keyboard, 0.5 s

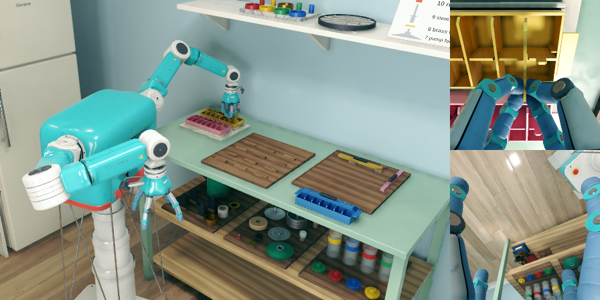R -178 800 1211, 0 100 0, 36 0 93, 126, tips 0 -73 123, 72 0 123, 0 72 123, -72 0 123. L 45 936 2268, 0 100 0, 99 0 12, 0, tips 0 7 122, 7 0 122, 0 -7 122, -7 0 122. Base. Camera 1006, 1 44 90, 100 -2 0

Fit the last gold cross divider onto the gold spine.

L> f15 x1 middle -1 0 0
